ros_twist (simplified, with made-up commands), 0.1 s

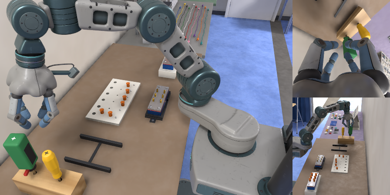R 589 260 243, 15 19 -97, 2 98 20, 31, tips 0 -24 158, 27 0 158, 0 26 158, -27 0 158. Base. Camera 164 562 654, 26 -73 -63, -94 -33 -1

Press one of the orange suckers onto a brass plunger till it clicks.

twist: {linear: {x: -0.057, y: -0.214, z: -0.060}, angular: {x: -0.07, y: 0.20, z: -0.31}}
gripper: {position: 0.024}
thumb: {thumb_x: 0.000, thumb_y: 0.019, thumb_z: -0.020}
index: {index_x: -0.015, index_y: 0.000, index_z: -0.023}
middle: {middle_x: 0.000, middle_y: -0.016, middle_z: -0.020}
ring: {ring_x: 0.015, ring_y: 0.000, ring_z: -0.023}
cmd_vel: {linear: {x: 0.000, y: 0.000}, angular: {z: 0.00}}
